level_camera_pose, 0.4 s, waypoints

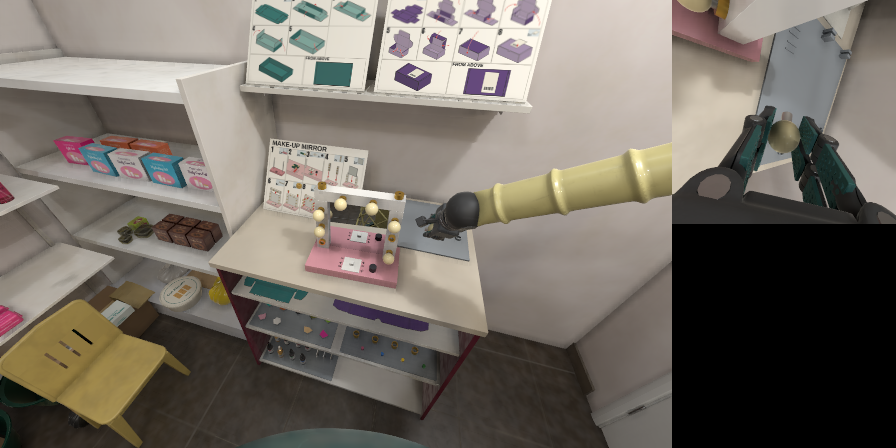R 307 529 628, 6 77 64, 26 -63 73, 32. Base. Camera 678, 0 63 78, 100 0 0
R577632407506577564526437573032 B500500500

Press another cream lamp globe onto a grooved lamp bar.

R549636387504571571565445552000
